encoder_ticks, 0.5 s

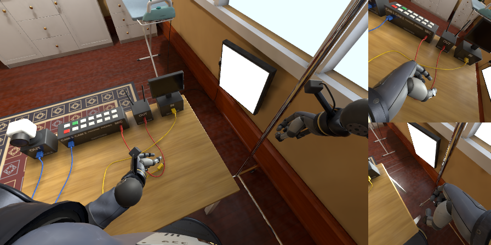R joints 57 68 -60 127 65 -72 89, 475 -232 1004, -13 51 -85, 88 -33 -34, 11, tips 17 28 106, 17 66 108, 6 43 74, -10 40 66, -22 39 59. L joints -26 30 -28 134 -28 -69 141, 382 170 850, 64 -45 -63, -32 -89 31, 13, tips 15 -27 124, 15 -66 126, 6 -44 75, -10 -40 66, -21 -39 60. Torso joints 744. Base. Head 12 53. Camera 142 -15 1450, 58 15 -80, 21 -98 -2
2693,2820,1369,3490,2783,1226,3063,11,17,28,106,17,66,108,6,43,74,-10,40,66,-22,39,59,1757,2392,1726,3567,1732,1264,3651,13,15,-27,124,15,-66,126,6,-44,75,-10,-40,66,-21,-39,60,744,0,0,2048,2189,2652

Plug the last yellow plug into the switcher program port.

2693,2820,1369,3490,2782,1226,3064,11,17,28,106,17,66,108,6,44,74,-10,40,66,-21,39,60,1710,2450,1640,3550,1553,1290,3592,13,16,-27,124,15,-67,126,6,-44,74,-10,-40,66,-21,-39,60,744,0,0,2048,2189,2652
